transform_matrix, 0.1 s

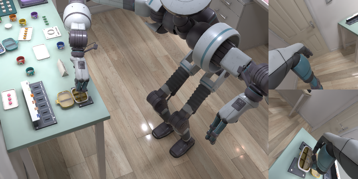R 665 -165 862, 29 -7 -95, 32 95 3, 0, tips 24 43 133, 27 71 135, 9 54 90. L 420 511 1088, 0 0 -100, -100 0 0, 119, tips 21 14 152, 30 -130 154, 6 -130 154. Base. Camera 1146 822 2066, -44 -50 -74, -79 62 4
right matrix: -0.902 0.322 0.288 0.665 0.315 0.947 -0.072 -0.165 -0.296 0.026 -0.955 0.862; gripper: 0.000; thumb: 0.024 0.043 0.133; index: 0.027 0.071 0.135; middle: 0.009 0.054 0.090
left matrix: 0.000 -1.000 0.001 0.420 -1.000 0.000 -0.001 0.511 0.001 -0.001 -1.000 1.088; gripper: 0.119; thumb: 0.021 0.014 0.152; index: 0.030 -0.130 0.154; middle: 0.006 -0.130 0.154
base: 0.000 0.000 0.000

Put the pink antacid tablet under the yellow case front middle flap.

right matrix: -0.882 0.311 0.355 0.651 0.300 0.950 -0.090 -0.161 -0.365 0.027 -0.931 0.849
left matrix: 0.001 -1.000 0.001 0.420 -1.000 -0.001 0.000 0.511 0.000 -0.001 -1.000 1.088
